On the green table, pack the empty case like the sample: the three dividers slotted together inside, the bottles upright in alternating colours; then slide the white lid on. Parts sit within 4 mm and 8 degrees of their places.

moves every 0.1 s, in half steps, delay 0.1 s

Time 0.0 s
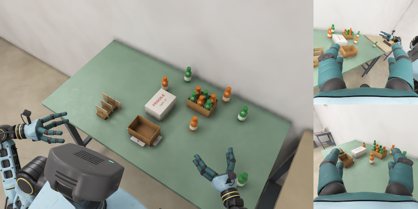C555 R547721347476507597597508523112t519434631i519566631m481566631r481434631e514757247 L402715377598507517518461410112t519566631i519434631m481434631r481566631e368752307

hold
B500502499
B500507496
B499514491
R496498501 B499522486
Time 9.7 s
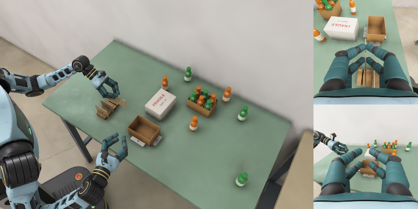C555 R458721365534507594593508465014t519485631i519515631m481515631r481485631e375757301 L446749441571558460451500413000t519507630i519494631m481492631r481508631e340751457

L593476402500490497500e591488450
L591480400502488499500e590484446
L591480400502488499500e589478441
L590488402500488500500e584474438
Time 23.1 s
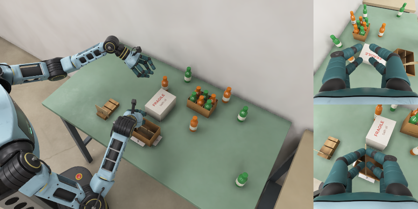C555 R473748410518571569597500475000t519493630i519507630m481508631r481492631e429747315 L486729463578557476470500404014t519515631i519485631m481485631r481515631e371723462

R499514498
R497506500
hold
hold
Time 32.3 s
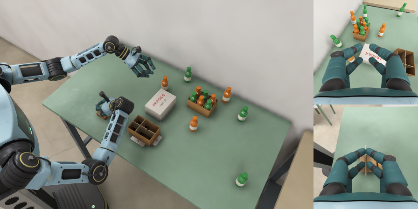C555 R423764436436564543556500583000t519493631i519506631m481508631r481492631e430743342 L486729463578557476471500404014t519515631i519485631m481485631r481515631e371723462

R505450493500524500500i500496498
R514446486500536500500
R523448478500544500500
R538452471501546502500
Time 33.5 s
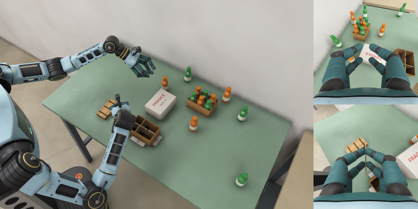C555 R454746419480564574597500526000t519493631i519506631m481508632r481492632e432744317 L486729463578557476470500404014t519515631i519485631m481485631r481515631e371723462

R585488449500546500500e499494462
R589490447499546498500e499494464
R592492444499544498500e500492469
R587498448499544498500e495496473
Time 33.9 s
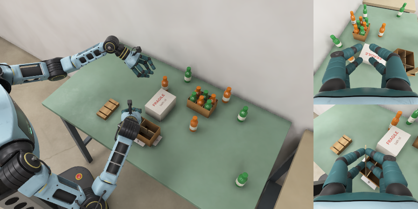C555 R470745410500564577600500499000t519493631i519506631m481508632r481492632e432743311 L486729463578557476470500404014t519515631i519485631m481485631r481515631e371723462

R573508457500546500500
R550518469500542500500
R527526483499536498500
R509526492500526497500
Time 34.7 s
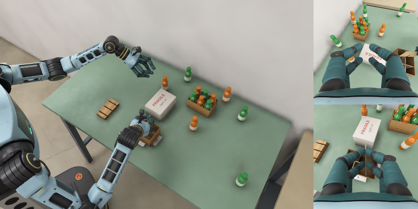C555 R482750404524564573595500469000t519493631i519506631m481508632r481492632e428745306 L486729463578557476471500404014t519515631i519485631m481485631r481515631e371723462

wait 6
R496500501
R496502501
R494504499503500500500
R496504498
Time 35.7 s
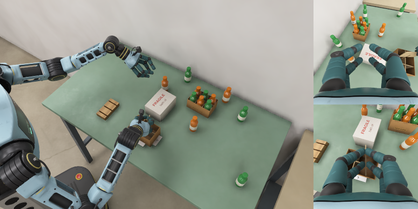C555 R482750404524564573595500469000t519493631i519506631m481508632r481492632e427745306 L486729463578557476471500404014t519515631i519485631m481485631r481515631e371723462

R496506498
R497510500
R497514500
R497516500
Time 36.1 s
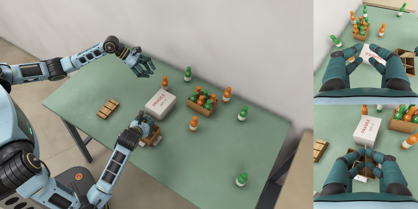C555 R481752404524563574595500469000t519493631i519506631m481508632r481492632e426746305 L486729463578557476471500404014t519515631i519485631m481485631r481515631e371723462

hold
R497506500
hold
hold
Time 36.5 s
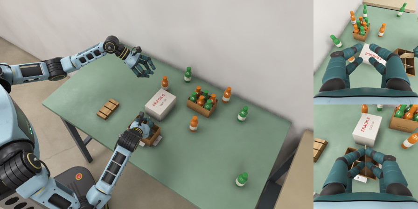C555 R481754403524563574595500469000t519493631i519506631m481508632r481492632e426746305 L486729463578557476471500404014t519515631i519485631m481485631r481515631e371723462

hold
hold
R496502501500514500500
R493508501500530500500e477520514
R491516502500542500500
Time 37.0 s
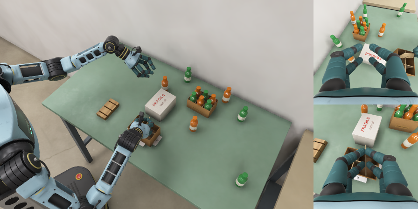C555 R481754404527563573594500465000t519493631i519506631m481508632r481492632e425747305 L486729463578557476471500404014t519515631i519485631m481485631r481515631e371723462

R491524502502544499500
R494532502502532499500
R496542501
R497546500
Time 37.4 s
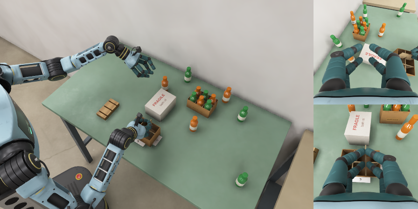C555 R481759404542563566584501446000t519492631i519506631m481508632r481492632e419752307 L486729463578557476471500404014t519515631i519485631m481485631r481515631e371723462

R499544498
R499534498
R497524500
hold
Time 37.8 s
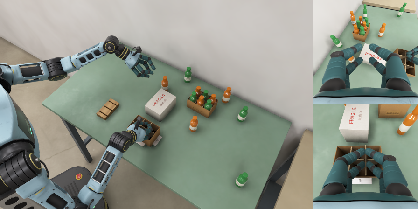C555 R481766404543563565583501445000t519492631i519506631m481508632r481492632e416753306 L486729463578557476471500404014t519515631i519485631m481485631r481515631e371723462

hold
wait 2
Rt500500499i500500499m500497498r500503498
Rt500496500i500505500m500503499r500497499
Rt500493501i500509501m500507500r500493500
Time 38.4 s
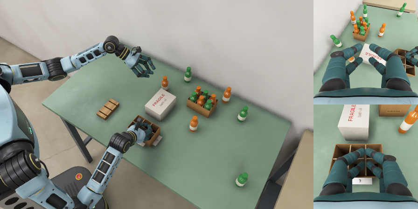C555 R481767404543563565583500445000t519492630i519506630m481508631r481492631e416753306 L486729463578557476471500404014t519515631i519485631m481485631r481515631e371723462

Ri500508501m500507500r500493500
hold
hold
hold
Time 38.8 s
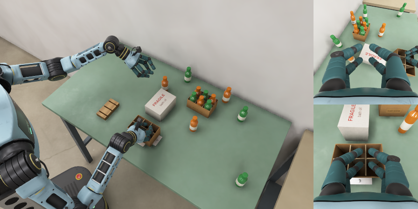C555 R481767404543563565583500445013t519486631i519515631m481515631r481485631e416753306 L486729463578557476471500404014t519515631i519485631m481485631r481515631e371723462

hold
R497486500
R497472500
R499446498e516496513
R499426498
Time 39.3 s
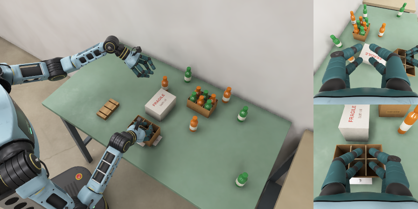C555 R481764404543563565583500445013t519486631i519515631m481515631r481485631e417752307 L486729463578557476471500404014t519515631i519485631m481485631r481515631e371723462

R497414500
R497412500
R497426500
R497444500
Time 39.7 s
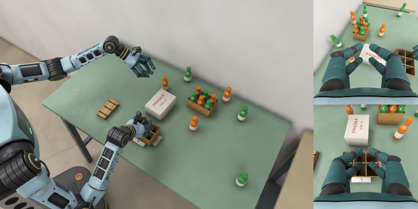C555 R481750404543563565583500445013t519485631i519515631m481515631r481485631e423750309 L486729463578557476471500404014t519515631i519485631m481485631r481515631e371723462

R497468500
hold
hold
hold
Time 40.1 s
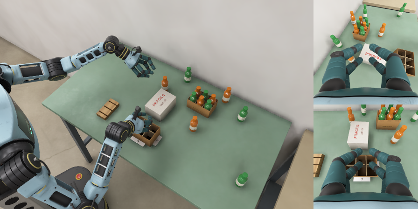C555 R481745404543563565583500445013t519485631i519515631m481515631r481485631e425749310 L486729463578557476471500404014t519515631i519485631m481485631r481515631e371723462

hold
B503498496
B512491485
R502500499 B523481469
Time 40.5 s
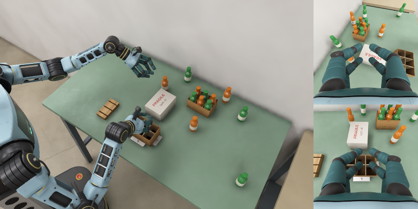C555 R482744401544563564582500443013t519485631i519515631m481515631r481485631e426749308 L488728460578557474469500405014t519515631i519485631m481485631r481515631e376723461

B533472455
B540465445
L505502493501500502500 B544462440
R497498497500500500500 B543463441
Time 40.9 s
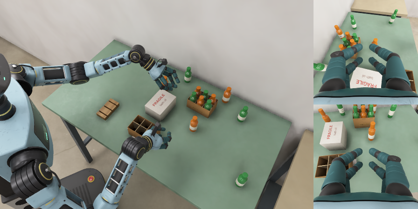C555 R510746375553563557572501431013t519485631i519515631m481515631r481485631e437749292 L524730432573557463455500411014t519515631i519485631m481485631r481515631e411723451

B539467448
L488492502 B531474459
B520484473
B508493488
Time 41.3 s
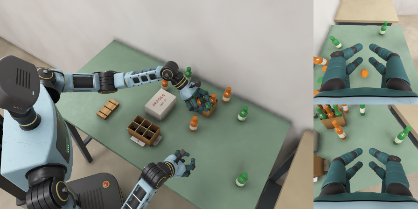C555 R527746350560563550563501423013t519485631i519515631m481515631r481485631e445749278 L549729405567558454444500417014t519515631i519485631m481485631r481515631e438723439

hold
hold
hold
hold
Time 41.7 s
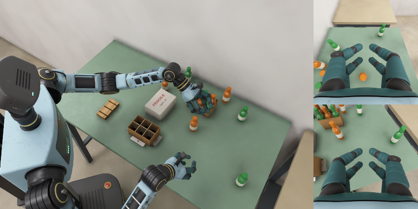C555 R526745351560563549563500422013t519485631i519515631m481515631r481485631e445749278 L548728406568557454443500418014t519515631i519485631m481485631r481515631e439723439

hold
hold
hold
hold
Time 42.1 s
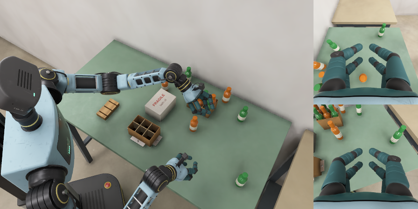C555 R527745350560563549563500422013t519485631i519515631m481515631r481485631e445749278 L549729405568557454443500418014t519515631i519485631m481485631r481515631e439723438

hold
hold
hold
R497498503t500499500 L494498502
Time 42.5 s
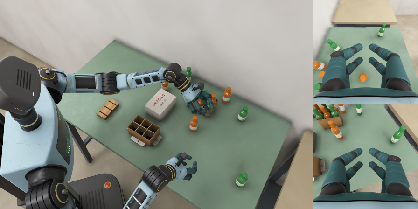C555 R527745350560563549563500422013t519485631i519515631m481515631r481485631e445749278 L549729405568557454443500418014t519515631i519485631m481485631r481515631e439723438

R500498516502496499500t500491500i500509500m500508500r500492500 L483500511500498500500
R503498531502490499500 L469504526500496500500
R510498559503482497500 L446510548500492500500
R517498582503476497500 L425514566500490500500
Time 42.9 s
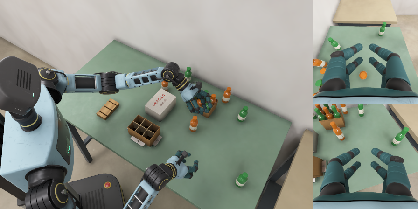C555 R527745355558562552567501425029t519477632i519523632m481522631r481478631e447748280 L545730409569557456446500416014t519515631i519485631m481485631r481515631e436727442

R521498603506470495500e544490559 L408518580500488500500e422556563
R522498614507466496500e546488568 L401518588500486500500e412554560
R522498620509464495500e547482575 L397520589498486501500
R523496621509462495500e550476578 L395520590498486501500
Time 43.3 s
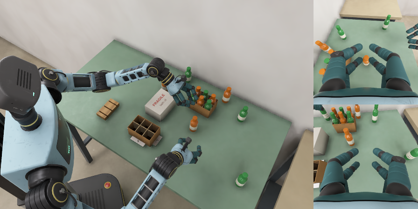C555 R531745374548559565579502439031t519477631i519524632m481523631r481477631e455746291 L529733423573557461453500412014t519515631i519485631m481485631r481515631e421736453

R525496620508462494500e547468581 L395520590498486501500
R525496620508464494500e546462586 L395520590501486502500
R525498620509466495500e544454591 L398518590501486502500
R525500620507468496500e540448594 L397520589501486502500
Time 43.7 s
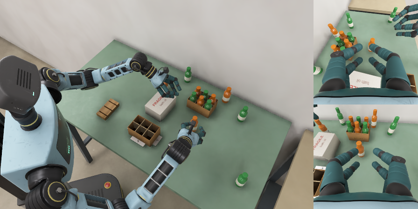C555 R536745395534555576591502458031t519477631i519524632m481523631r481477631e463740305 L511736439576557468461500408014t519515631i519485631m481485631r481515631e402741462

R524506613506468495500e537438597 L397520589500486500500
R521516603506468495500e528432596 L397520589500486500500
R515524574506470495500 L397518589501484502500
R508528543506474495500 L397518589500484503500e392496499
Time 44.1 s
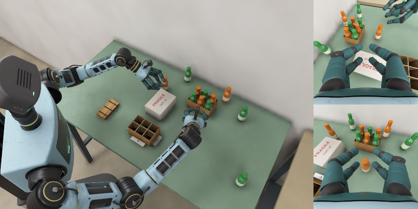C555 R539747413519552583597501477031t519477631i519524632m481523631r481477631e469730321 L494740455578557475469500405014t519515631i519485631m481485631r481515631e381741466

R501522517505482496500 L397518589501484502500e399502485
R500514503 L398518588501486502500e409508475
R499506498 L402520585501486502500
L408518580501486502500
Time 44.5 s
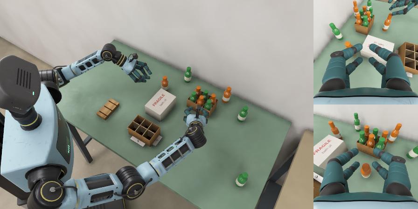C555 R540751416513550586599500485031t519477631i519524632m481523631r481477631e469726325 L477743470580557481477500403014t519515631i519485631m481485631r481515631e365742462

L425516566501488502500
L443510550501490502500
L466506528
hold
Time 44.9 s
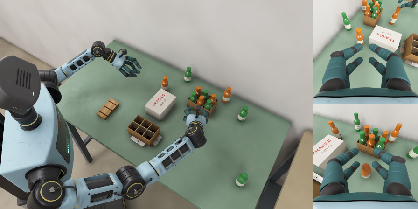C555 R540751416513550585599500485031t519477631i519524632m481523631r481477631e469726325 L466745480581557486483500401014t519515631i519485631m481485631r481515631e357743458

hold
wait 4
R498498494 L499498496
hold
hold
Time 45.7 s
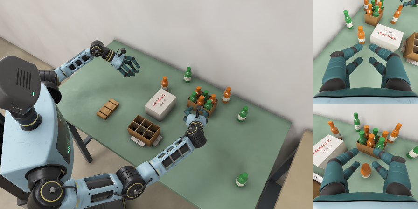C555 R540751416513550585599500484031t519477631i519524632m481523631r481477631e469726325 L466745480581557487484500401014t519515631i519485631m481485631r481515631e357743458

hold
hold
R496508495
R498518494
R498528494
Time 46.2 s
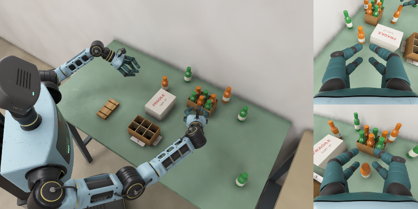C555 R540751416513550585599500484031t519477631i519524632m481523631r481477631e469726325 L466745480581557487484500401014t519515631i519485631m481485631r481515631e357743458

R496530495
R497522497
R497512497
hold
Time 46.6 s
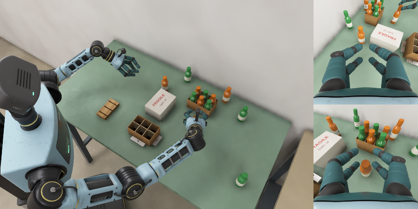C555 R540756415513550585599500485031t519477631i519524632m481523631r481477631e469727325 L466745480581557487484500401014t519515631i519485631m481485631r481515631e357743458

hold
R499500498t500506500i500494500m500495500r500505500 L514498501t500506500i500493500m500494500r500506500
R497502500 L536498506499498498500t500508500i500491500m500492500r500508500
Rt500506500i500494500m500495500r500505500 L568498513500496497500t500507500
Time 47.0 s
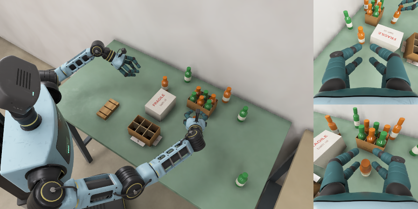C555 R540757415513550585599500484023t519481632i519520632m481520631r481480631e469727325 L468745480581557487484500401023t519520631i519481631m481481631r481519631e358742459

Rt500506500i500494500m500495500r500505500 L596498519500492497500e575488539
Rt500506500i500494500m500495500r500505500 L616496523499492496500m500498500r500502500e594486541
Rt500506500i500494500m500499500r500501500 L626496525501490494500e608486535
Rt500506499i500494499m500500499r500500499 L630496527501490494500e616488526
